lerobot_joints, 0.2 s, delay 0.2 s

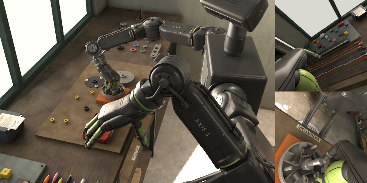R joints 82 36 -97 59 119 -98 -141, 489 -248 79, 8 12 -99, -94 34 -4, 3, tips 15 34 124, 16 59 126, 6 44 69, -10 40 61, -21 39 55. L joints 32 100 17 106 103 -98 19, 327 441 456, 0 0 -100, -100 0 0, 96, tips 15 12 123, 21 -106 124, 4 -106 125, -13 -107 122, -28 -104 102. Torso joints 399. Base. Camera 227 951 976, 9 -80 -59, -99 -12 1
{"right_j1.pos": 82.1, "right_j2.pos": 35.9, "right_j3.pos": -97.5, "right_j4.pos": 59.2, "right_j5.pos": 119.2, "right_j6.pos": -97.8, "right_j7.pos": -141.0, "right_grip.pos": 3, "right_thumb_x.pos": 15.1, "right_thumb_y.pos": 34.0, "right_thumb_z.pos": 124.4, "right_index_x.pos": 15.8, "right_index_y.pos": 59.4, "right_index_z.pos": 125.5, "right_middle_x.pos": 6.4, "right_middle_y.pos": 43.8, "right_middle_z.pos": 69.1, "right_ring_x.pos": -9.6, "right_ring_y.pos": 39.9, "right_ring_z.pos": 60.8, "right_little_x.pos": -21.2, "right_little_y.pos": 39.4, "right_little_z.pos": 55.3, "left_j1.pos": 32.0, "left_j2.pos": 99.9, "left_j3.pos": 16.5, "left_j4.pos": 106.3, "left_j5.pos": 102.8, "left_j6.pos": -98.0, "left_j7.pos": 19.0, "left_grip.pos": 100, "left_thumb_x.pos": 15.0, "left_thumb_y.pos": 12.0, "left_thumb_z.pos": 123.1, "left_index_x.pos": 21.1, "left_index_y.pos": -105.6, "left_index_z.pos": 124.2, "left_middle_x.pos": 4.0, "left_middle_y.pos": -106.2, "left_middle_z.pos": 125.3, "left_ring_x.pos": -12.6, "left_ring_y.pos": -106.9, "left_ring_z.pos": 121.5, "left_little_x.pos": -28.1, "left_little_y.pos": -104.4, "left_little_z.pos": 102.2, "t1.pos": 398.8, "forward.pos": 0.0, "left.pos": 0.0, "turn_left.pos": 0.0}

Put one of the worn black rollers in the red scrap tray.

{"right_j1.pos": 82.9, "right_j2.pos": 36.4, "right_j3.pos": -97.1, "right_j4.pos": 60.1, "right_j5.pos": 119.4, "right_j6.pos": -98.5, "right_j7.pos": -140.2, "right_grip.pos": 0, "right_thumb_x.pos": 15.2, "right_thumb_y.pos": 39.8, "right_thumb_z.pos": 123.0, "right_index_x.pos": 16.8, "right_index_y.pos": 52.6, "right_index_z.pos": 123.6, "right_middle_x.pos": 6.4, "right_middle_y.pos": 43.8, "right_middle_z.pos": 65.7, "right_ring_x.pos": -9.7, "right_ring_y.pos": 40.5, "right_ring_z.pos": 59.1, "right_little_x.pos": -21.3, "right_little_y.pos": 40.5, "right_little_z.pos": 53.0, "left_j1.pos": 32.0, "left_j2.pos": 99.9, "left_j3.pos": 16.5, "left_j4.pos": 106.3, "left_j5.pos": 102.8, "left_j6.pos": -98.0, "left_j7.pos": 19.0, "left_grip.pos": 100, "left_thumb_x.pos": 15.0, "left_thumb_y.pos": 12.0, "left_thumb_z.pos": 123.1, "left_index_x.pos": 21.1, "left_index_y.pos": -105.6, "left_index_z.pos": 124.2, "left_middle_x.pos": 4.0, "left_middle_y.pos": -106.2, "left_middle_z.pos": 125.3, "left_ring_x.pos": -12.6, "left_ring_y.pos": -106.9, "left_ring_z.pos": 121.5, "left_little_x.pos": -28.2, "left_little_y.pos": -104.4, "left_little_z.pos": 102.2, "t1.pos": 398.8, "forward.pos": 0.0, "left.pos": -0.2, "turn_left.pos": 0.0}
